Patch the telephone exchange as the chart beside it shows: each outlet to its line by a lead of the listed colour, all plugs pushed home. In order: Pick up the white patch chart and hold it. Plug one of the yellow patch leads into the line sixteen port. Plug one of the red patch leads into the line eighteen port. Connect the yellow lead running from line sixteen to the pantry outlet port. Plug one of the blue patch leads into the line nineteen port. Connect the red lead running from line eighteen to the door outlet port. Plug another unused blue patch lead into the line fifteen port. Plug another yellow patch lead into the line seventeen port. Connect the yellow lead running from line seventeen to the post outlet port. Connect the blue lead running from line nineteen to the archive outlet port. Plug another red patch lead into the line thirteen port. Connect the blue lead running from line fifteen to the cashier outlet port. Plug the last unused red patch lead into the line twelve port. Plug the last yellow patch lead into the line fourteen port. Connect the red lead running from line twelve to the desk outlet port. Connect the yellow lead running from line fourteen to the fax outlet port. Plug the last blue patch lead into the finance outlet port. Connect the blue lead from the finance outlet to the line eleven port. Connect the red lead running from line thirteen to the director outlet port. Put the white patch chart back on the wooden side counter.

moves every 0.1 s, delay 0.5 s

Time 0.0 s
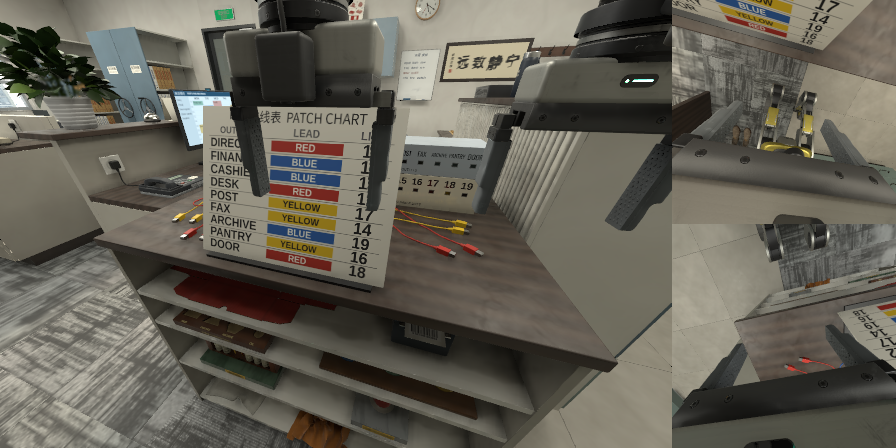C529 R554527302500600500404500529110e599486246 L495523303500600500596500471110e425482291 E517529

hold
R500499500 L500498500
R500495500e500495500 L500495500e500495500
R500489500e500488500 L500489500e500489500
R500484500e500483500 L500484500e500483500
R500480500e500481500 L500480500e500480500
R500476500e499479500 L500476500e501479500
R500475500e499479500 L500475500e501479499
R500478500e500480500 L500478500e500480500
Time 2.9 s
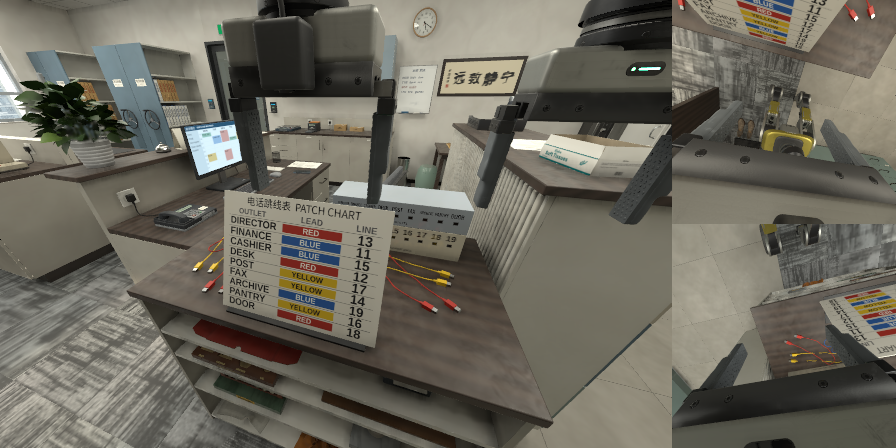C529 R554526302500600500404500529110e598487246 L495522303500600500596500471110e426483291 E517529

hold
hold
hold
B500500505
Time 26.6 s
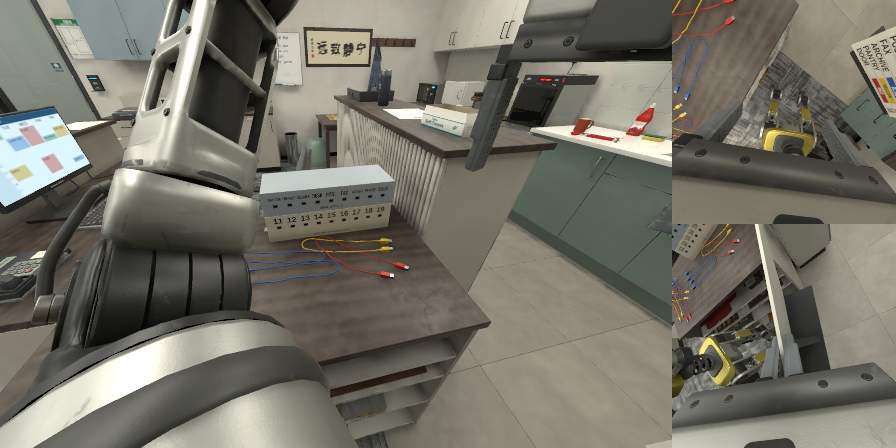C535 R630546222470581550594535500004e595514146 L543521291500600500557500418110e481480325 E555535

L501536542502506496500
L502535541502507496500
L502535541503507496500
L502535542503508495500
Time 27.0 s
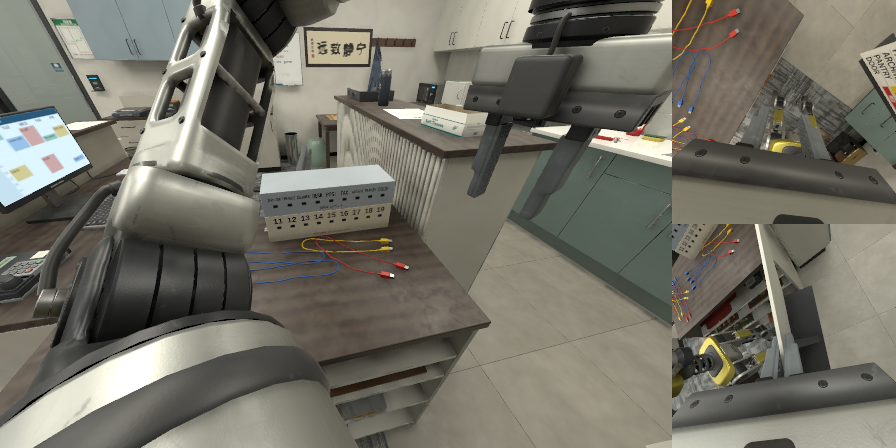C535 R630546222470581550594535500004e595514146 L544532303502600502553500415030e478486331 E555535

L502535542502508495500
L503535542502508495500e486522508
L503535542503509494500e487520506
L503535541503509494500e489521506
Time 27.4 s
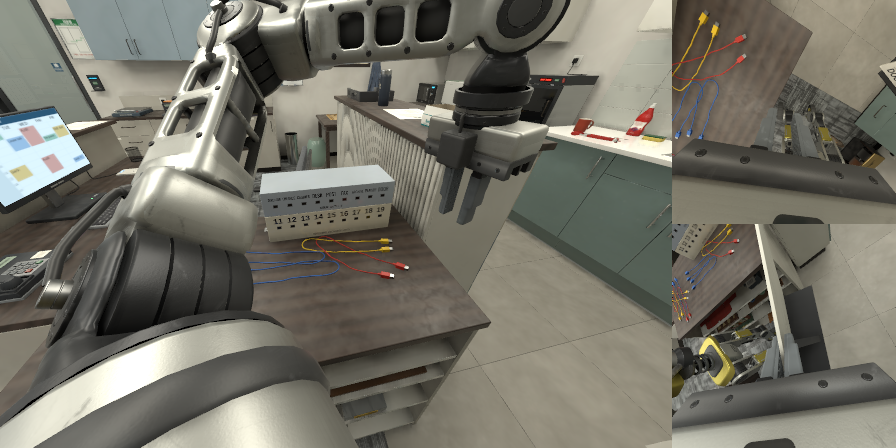C535 R630546222470582550594534500004e595514146 L544548322508600504544500410022e472497340 E555535

L503535541502508494500e492522506
L503536541501508494500e495520505
L504536541501509494500e497518504
L503535541502509494500e500515503
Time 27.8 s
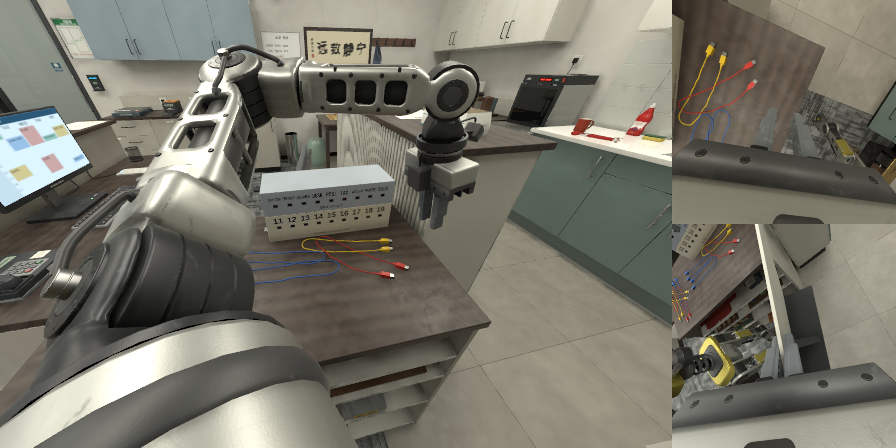C535 R630546222470582550594535500004e595514146 L546563340516599505532500405022e466508345 E555535

L503535541501508494500
L503535541501508494500
L504535541501508494500
L504535540500507494500
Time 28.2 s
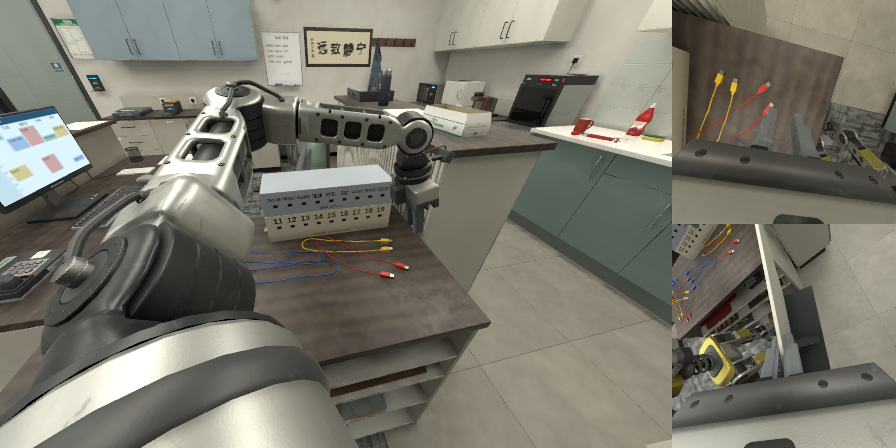C535 R630546222470582550594534500004e595514146 L547580358525597504519499402022e462518347 E555535

L503534539500506495500
L503533538501506496500
L503528531500505496500
L503523523500504496500
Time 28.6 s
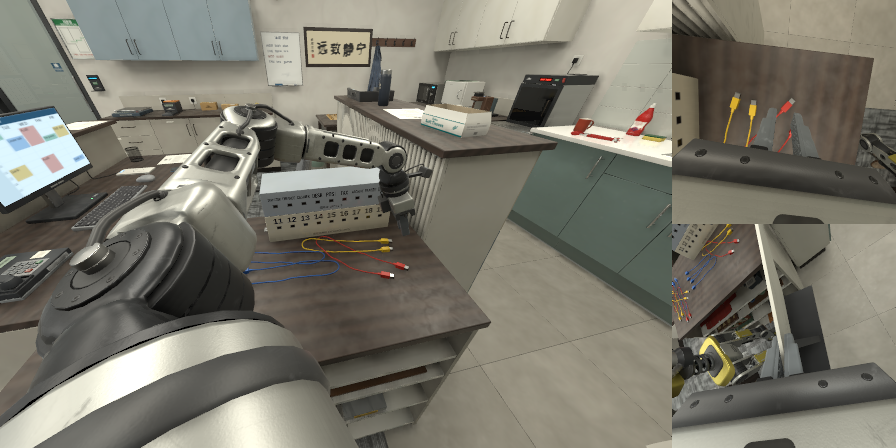C535 R630546222470581550594535500004e595514146 L548596377534594502506500400022e464525349 E555535

L502523516
L501525510
L501521506
L501515502
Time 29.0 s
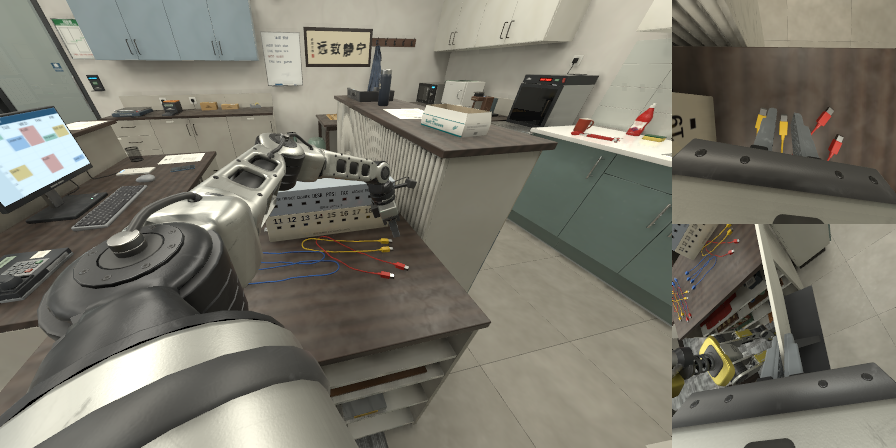C535 R630546222470582550594535500004e595514146 L549609392539592499497500400022e474536350 E555535

L500509500
L500505500
hold
L501501500
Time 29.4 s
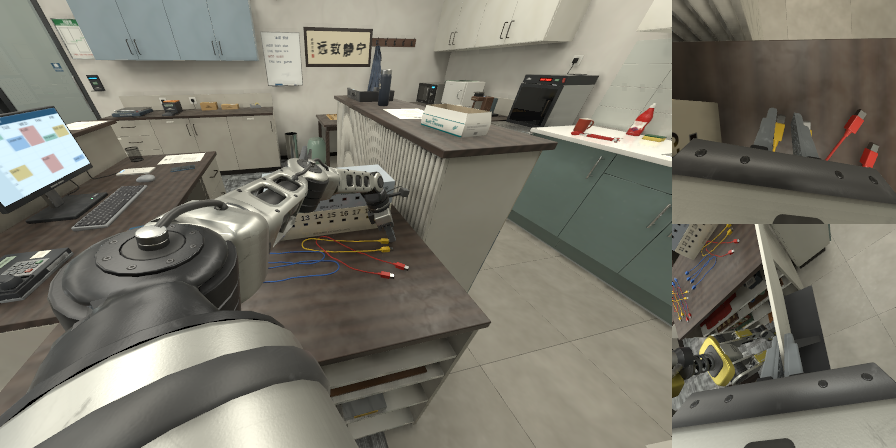C535 R630546222470582550594535500004e595514146 L549622400542591497493500400022e484547348 E555535

L500501500500500500478
hold
hold
L500501501
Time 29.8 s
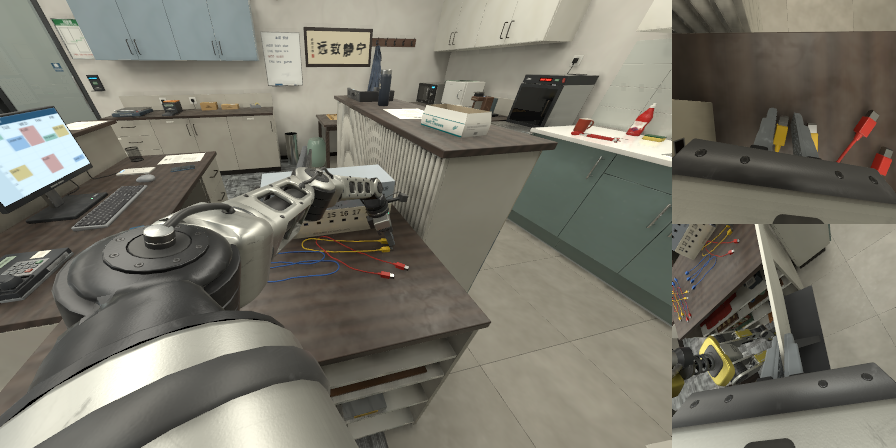C535 R630546222470581550594535500004e595514146 L549625400542591497493500400022e488551346 E555535

hold
hold
L500496502
L501491505500498500500
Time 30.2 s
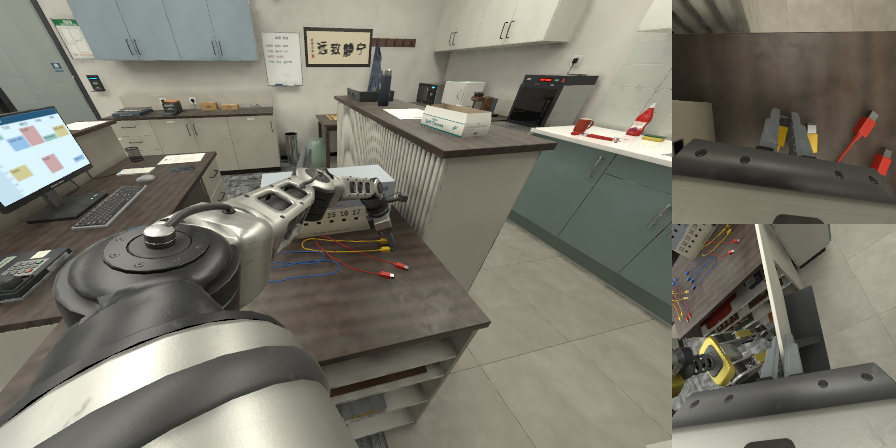C535 R630546222470581550594535500004e595514146 L549625400542591497493500400014e488551346 E555535

L501491506500492500500
L501495506500486500500e492489503
L500498506500483499500e491490505
L501498504500483499500e491489504
L500499504500482500500
L501499504500482500500
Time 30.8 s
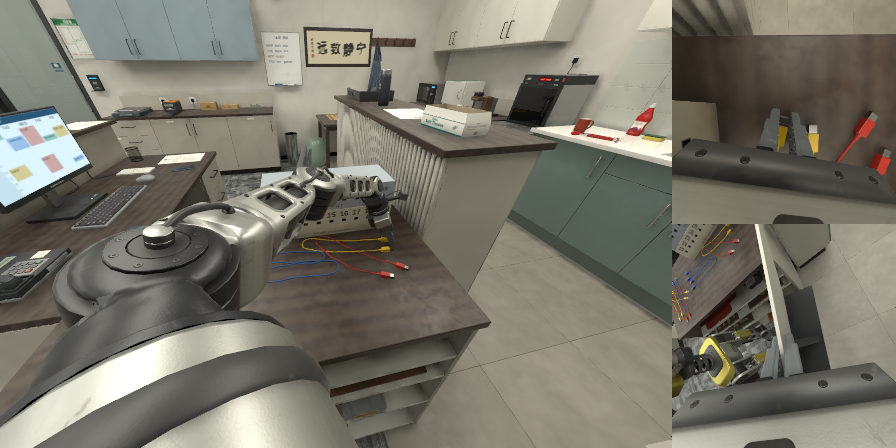C535 R630546222470582550594535500004e595514146 L550624401542591498495500400014e488550346 E555535

L500500504500482500500
L500499504500482500500
L501499505500482500500
L502500505500482500500
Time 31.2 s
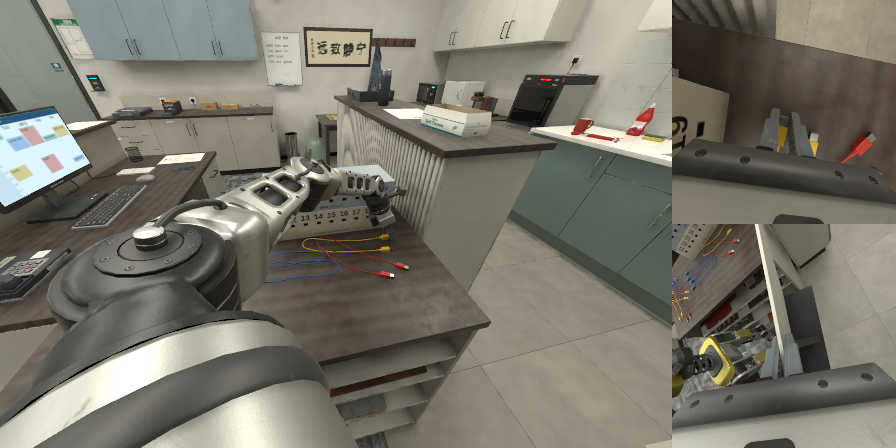C535 R630546222470582550594535500004e595514146 L550622404542591508518500402014e484545348 E555535

L501500505500482500500
L501500506500482500500e505501498
L501500505500482500500e506504499
L500501505500482500500e507501498
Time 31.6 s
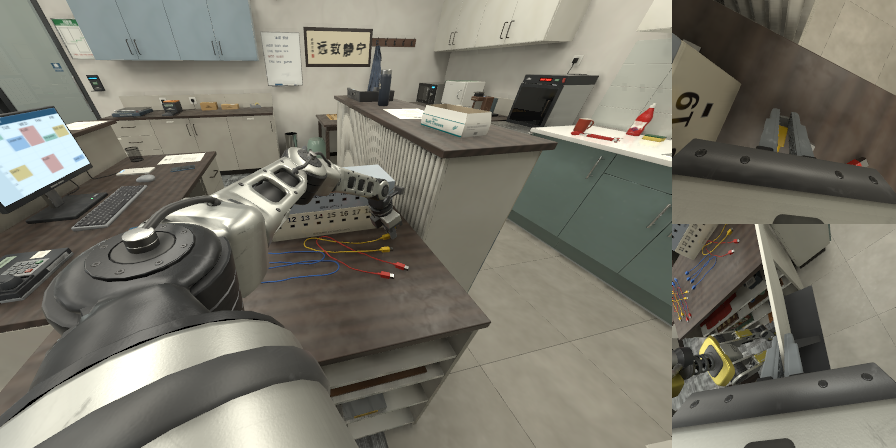C535 R630546222470581550594535500004e595514146 L550622406538591519545500411014e483542348 E555535

L500501505500485499500e506502498
L501502505500489500500e508506497
L500508505500494500500e511509497
L500512504500498500514
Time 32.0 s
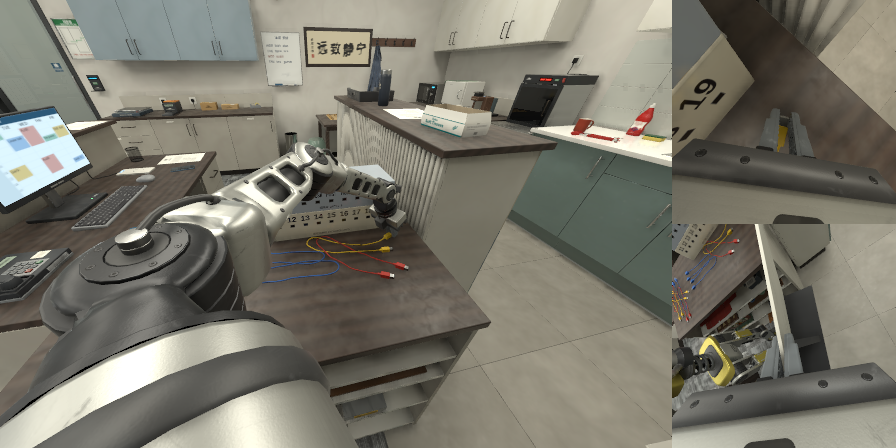C535 R630546222470581550594535500004e595514146 L551622408531591529567500426014e486541348 E555535

L500507502
L500502500
hold
hold
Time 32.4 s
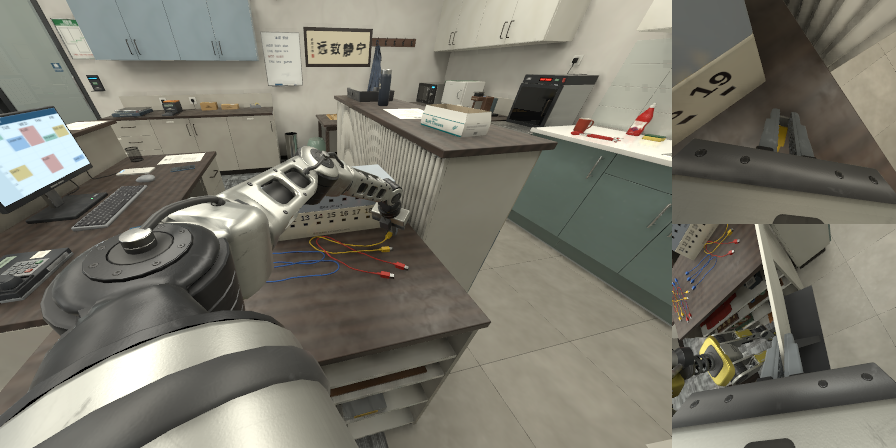C535 R630546222470581550594534500004e595514146 L551622410524591535582500443014e489542347 E555535

hold
L500501500
L499497499
L498491498
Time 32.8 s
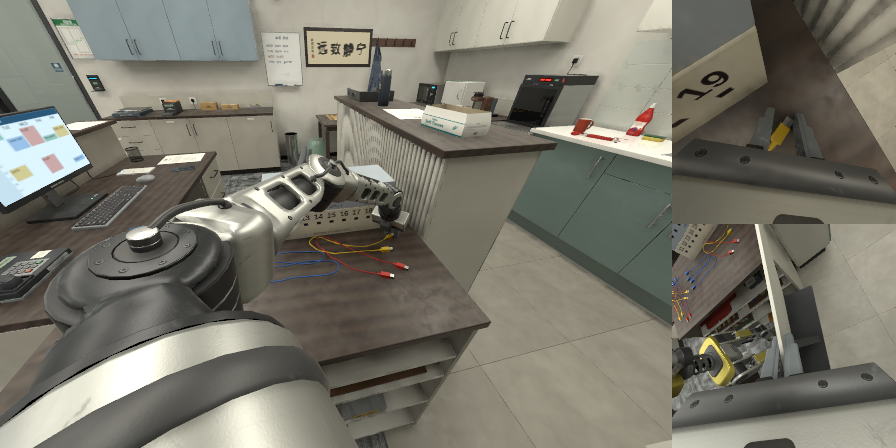C535 R630546222470581550594535500004e595514146 L551625411523591535583500444028e492545346 E555535

L497481497
L496476495
L497481495
L498489497
L499494499
L499496500e496503501
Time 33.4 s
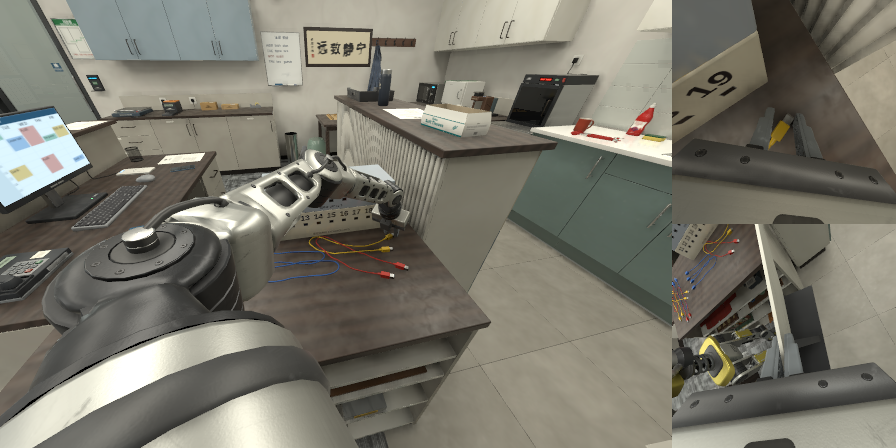C535 R630546222470581550594535500004e595514146 L551623411523591535583500444028e490543347 E555535

hold
hold
hold
L500500499
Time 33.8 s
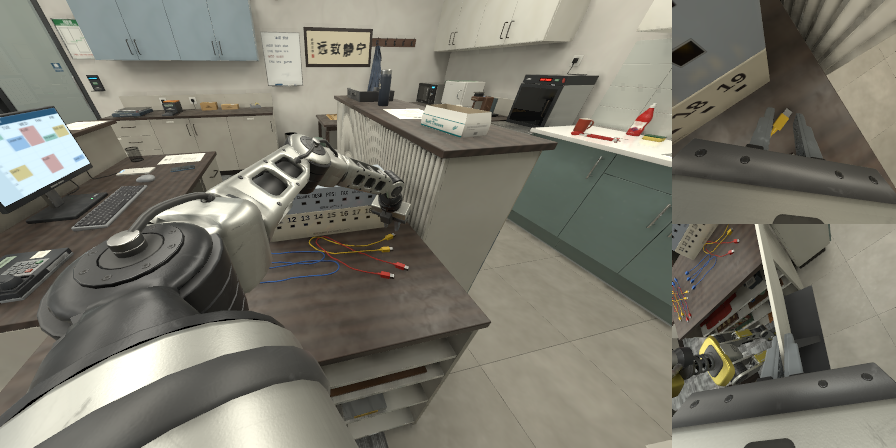C535 R630546222470581550594535500004e595514146 L550615409523591535583500444028e485537348 E555535

hold
hold
hold
L499500500502503498500
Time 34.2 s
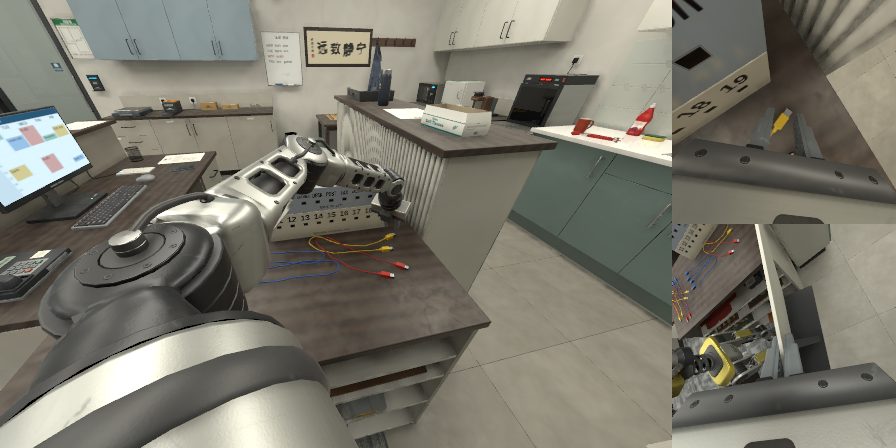C535 R630546222470581550594535500004e595514146 L550614409523591535583500444028e484537349 E555535

L499501499504507496500
L498501498508513493500
L498502497511519490500
L498502496511521488500
L498501496510520488500
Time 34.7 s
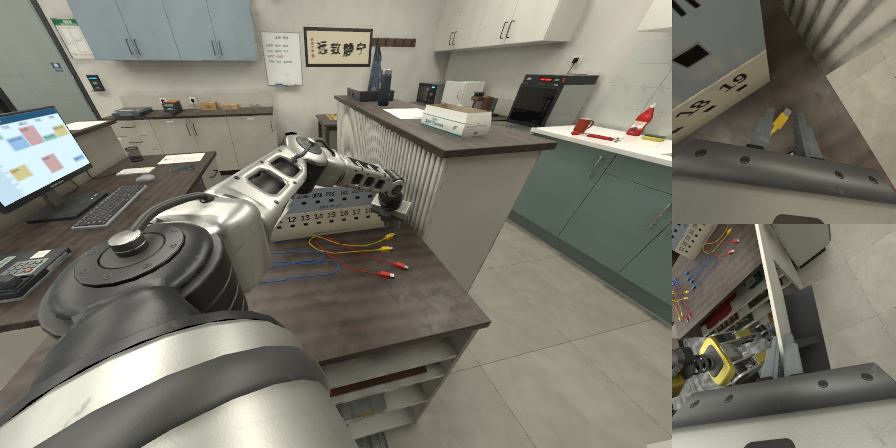C535 R630546222470581550594535500004e595514146 L550614409523591535583500444028e484537349 E555535

L498500497508515490500
L499500499505509493500
L500500500502504497500
hold
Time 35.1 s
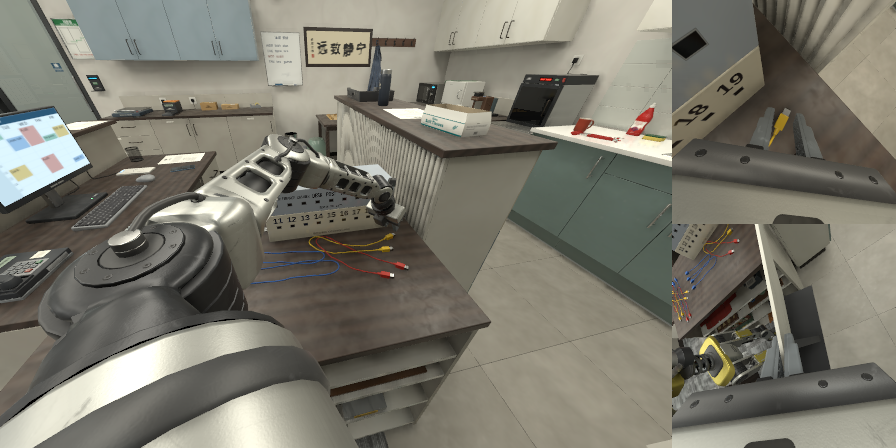C535 R630546222470581550594535500004e595514146 L549615408539583539571500429028e474537350 E555535

hold
hold
hold
hold
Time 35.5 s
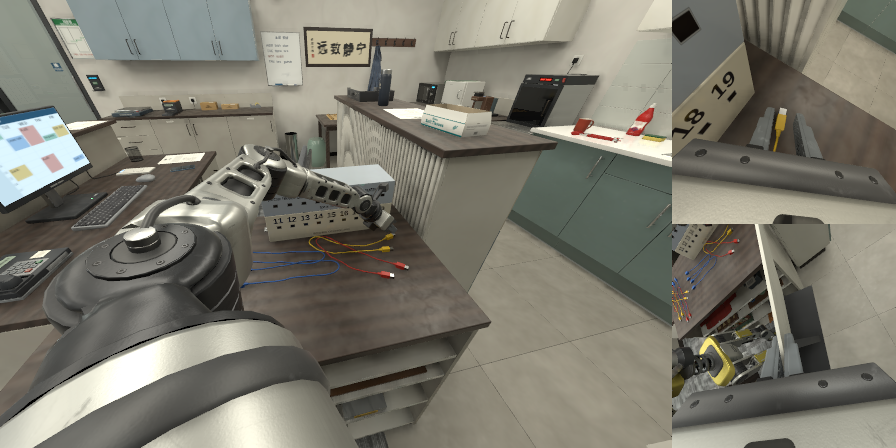C535 R630546222470581550594535500004e595514146 L549615407560571537553500415028e464542349 E555535

hold
L499503499500500500497
L498508499500500500497
L497514499
L497518499
L499515499
L499511500
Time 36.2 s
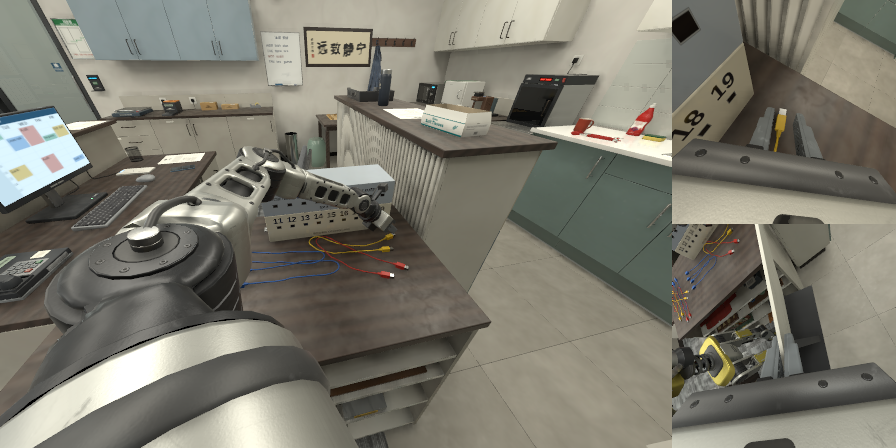C535 R630546222470581550594535500004e595514146 L549615407560571537552500415028e464542349 E555535

L500506500
L500503500500500500475
hold
hold
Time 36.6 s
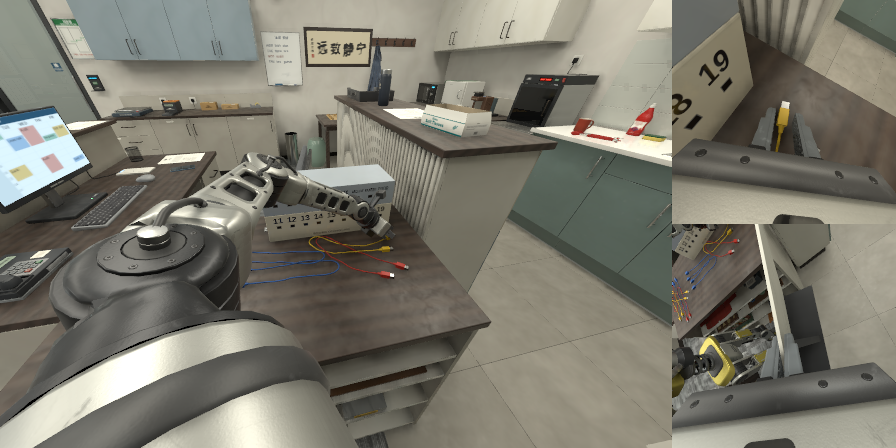C535 R630546222470581550594535500004e595514146 L548622406560571537552500415025e465545349 E555535

hold
L499499500
L500493499
L500485498e498485502
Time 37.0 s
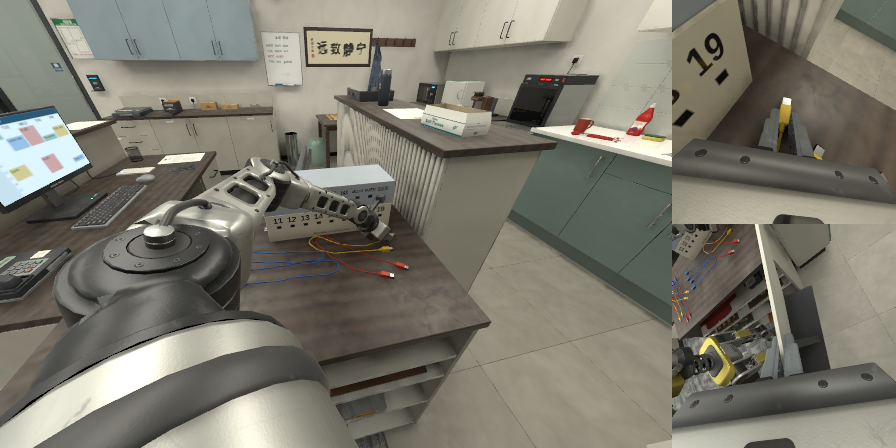C535 R630546222470581550594535500004e595514146 L548624406560571537552500415014e466547349 E555535

L497476496500497500500e494473502
L493469493500494500500e483475500
L490473493499491500500e478488498
L487483497499486500500e479500496
L486489499500483500500e482505496
L483490500501480499500
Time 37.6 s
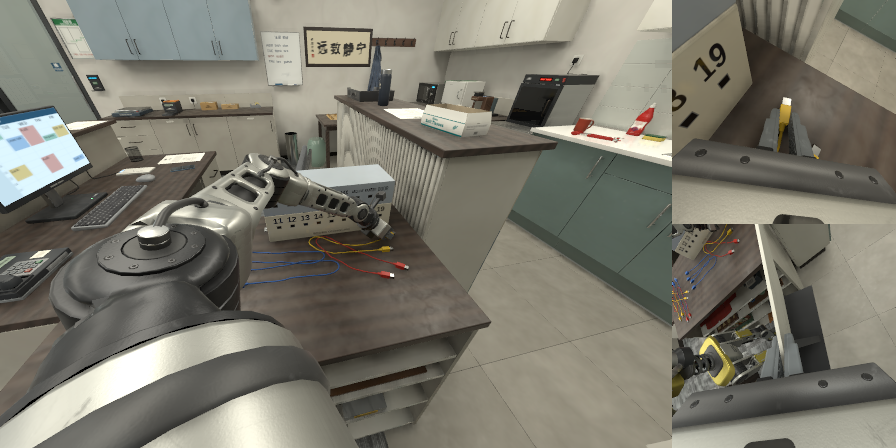C535 R630546222470582550594535500004e595514146 L548621406560571537552500415014e465544349 E555535

L478490500501475499500
L473491499500470500500
L469491495500468500500
L466491492500468500500
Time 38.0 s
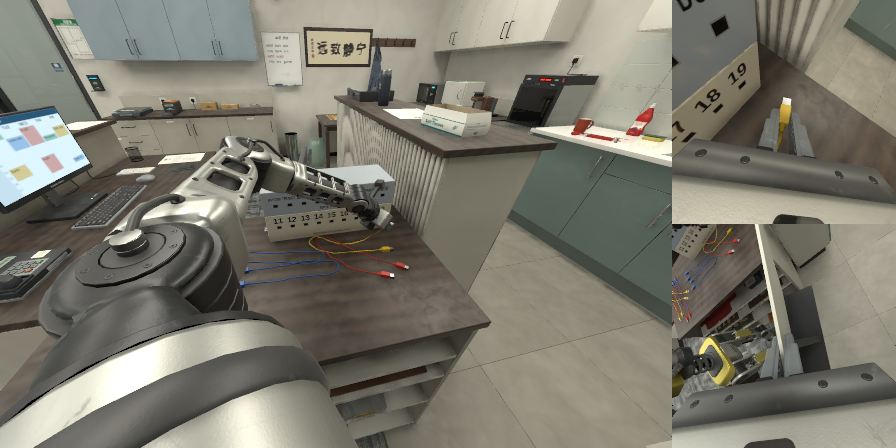C535 R630546222470582550594535500004e595514146 L544610403554571544564500423014e457538349 E555535

L467493491500468500500
L468496491500469500500e507498502
L469500493500472500500
L472505497499476500500
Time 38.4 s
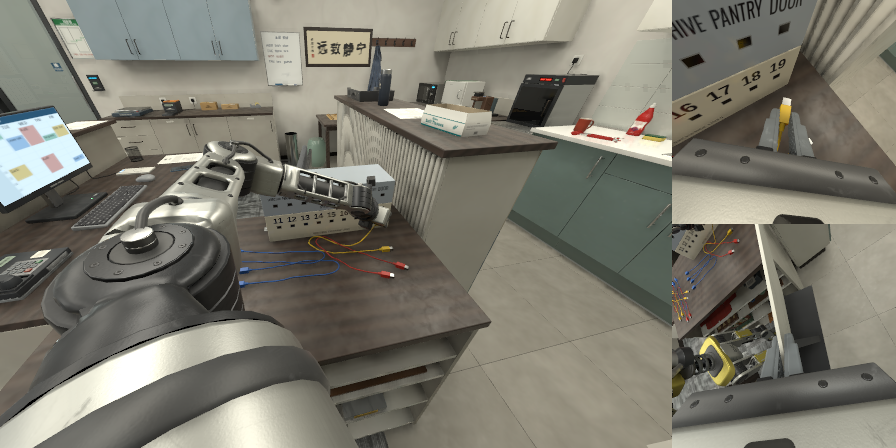C535 R630546222470581550594535500004e595514146 L534606403534571562587500451014e452539347 E555535

L480516507499485500500
L489521514
L495519513
L498511509500500500500
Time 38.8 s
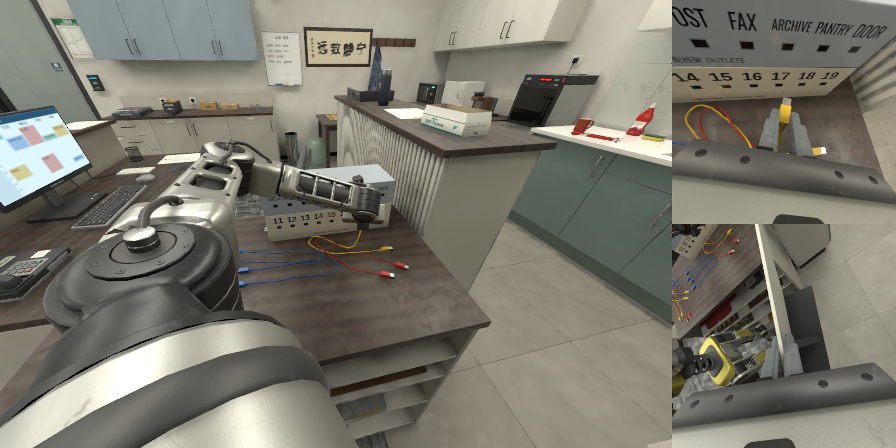C535 R630546222470581550594535500004e595514146 L520603399502570571600500497014e452539347 E555535

L500505505
L500503502
hold
hold
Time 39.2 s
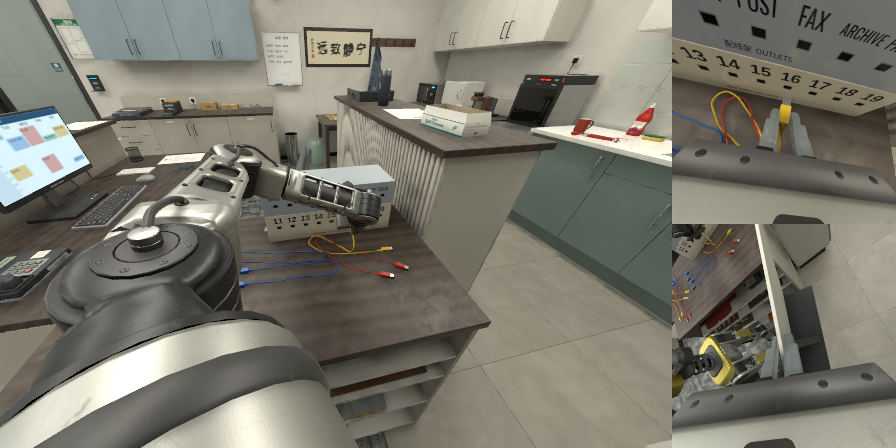C535 R630546222470582550594535500004e595514146 L511608402485571569598500521014e454540348 E555535

hold
hold
hold
hold
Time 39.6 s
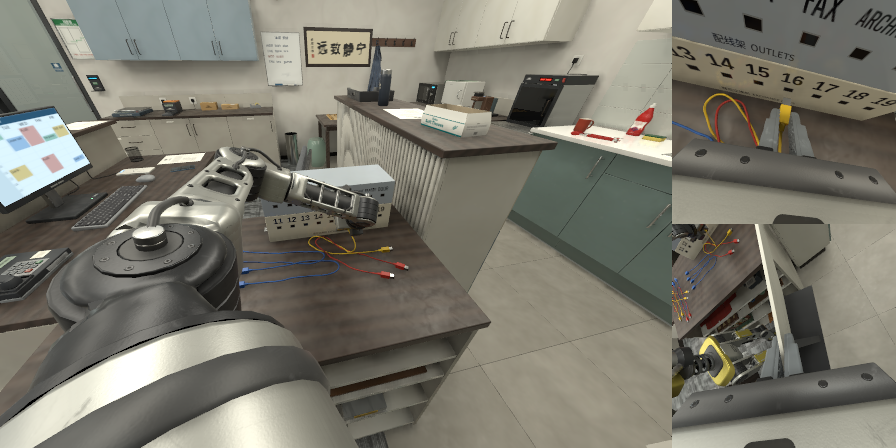C535 R630546222470581550594535500004e595514146 L510612404485571569598500521014e456541348 E555535

hold
L500500501
L499500503
L499500505501500501500
